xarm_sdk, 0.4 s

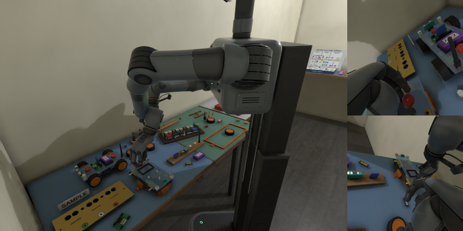R 407 -197 122, 0 1 -100, 11 99 1, 31, tips 17 14 109, 27 79 110, 6 44 75, -13 40 67. L 466 25 76, 0 -1 -100, -60 -80 1, 28, tips 17 -24 123, 26 -69 125, 6 -69 125, -13 -40 66. Base. Camera 295 733 632, 1 -91 -42, -100 0 -4
right.set_servo_cartesian([407.0, -197.4, 122.2, 179.7, -0.2, 173.7])
right.set_gripper_position(278)
right.move_thumb(17.1, 13.7, 109.2)
right.move_index(26.9, 79.1, 110.1)
right.move_middle(5.6, 44.0, 74.8)
right.move_ring(-13.1, 40.2, 66.7)
left.set_servo_cartesian([466.1, 24.9, 75.9, 179.6, -0.5, -37.1])
left.set_gripper_position(251)
left.move_thumb(17.0, -24.3, 123.4)
left.move_index(25.5, -69.1, 124.6)
left.move_middle(5.6, -69.3, 124.8)
left.move_ring(-13.1, -39.8, 66.2)
base.move(0.0, 0.0, 0.0)

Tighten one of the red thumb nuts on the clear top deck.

right.set_servo_cartesian([407.7, -197.7, 121.8, 179.6, -0.2, 173.7])
right.move_thumb(17.0, 13.2, 109.2)
right.move_index(27.0, 79.3, 110.9)
right.move_middle(5.6, 44.0, 74.9)
right.move_ring(-13.2, 40.2, 66.7)
left.set_servo_cartesian([468.2, 27.3, 68.0, 179.7, -0.3, -36.4])
left.set_gripper_position(254)
left.move_thumb(17.0, -24.6, 123.4)
left.move_index(25.7, -69.0, 124.8)
left.move_middle(5.6, -70.1, 124.6)
left.move_ring(-13.2, -39.9, 65.9)
base.move(0.1, 0.0, 0.0)
